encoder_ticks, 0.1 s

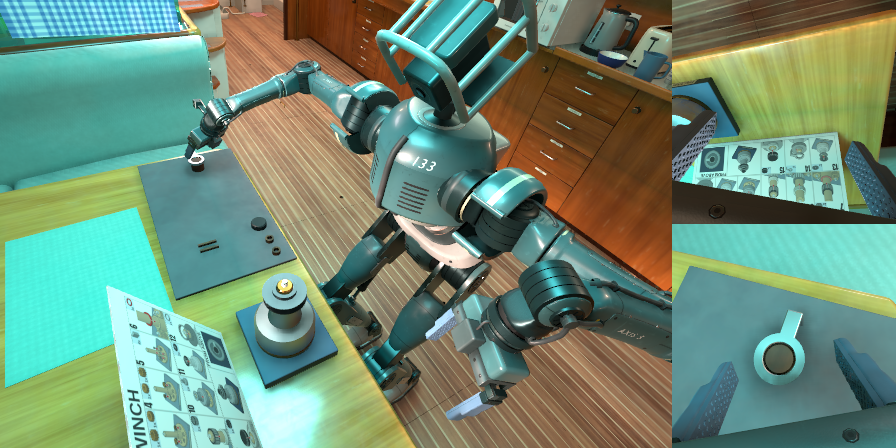R joints 113 98 -124 101 -130 70 79, 375 -643 88, 25 -52 -82, -90 -43 0, 82. L joints 94 100 -67 131 107 -90 4, 317 358 254, 29 -18 -94, 50 86 -1, 110. Torso joints 280. Base. Camera 630 449 772, -45 -57 -68, -83 55 9
3332,3166,640,3201,564,2842,2945,82,3114,3181,1285,3541,3261,1020,2098,110,280,0,0,2048

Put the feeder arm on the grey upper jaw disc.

3329,3163,639,3194,563,2836,2947,82,3114,3181,1285,3541,3261,1020,2098,110,280,0,0,2048
